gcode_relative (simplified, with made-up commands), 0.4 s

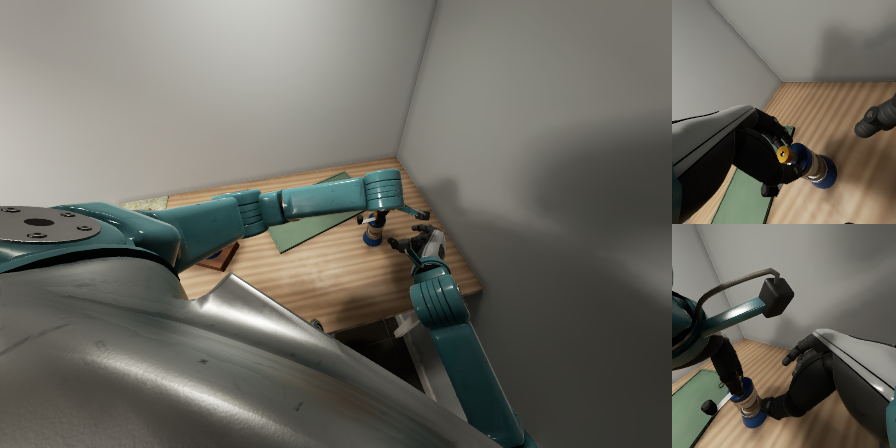R 443 44 149, 39 68 -62, 87 -50 0, 39, tips 15 10 124, 15 84 125, 6 43 74. L 491 130 121, 0 0 -100, -93 -36 0, 32, tips 15 -23 124, 24 -70 125, 7 -71 125. Base. Head 30 54. Camera 99 37 606, 51 30 -81, 51 -86 0

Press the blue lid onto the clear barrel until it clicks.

T1 G91 G1 X0.0 Y0.0 Z0.0 A0.0 B0.0 C0.0 S38.7
T2 G91 G1 X0.2 Y0.0 Z-8.2 A0.0 B0.0 C0.0 S22.3
T2 M100 (thumb) -0.1 -7.4 -1.0
T2 M100 (index) -1.0 4.1 0.0
T2 M100 (middle) 0.0 3.9 -0.9
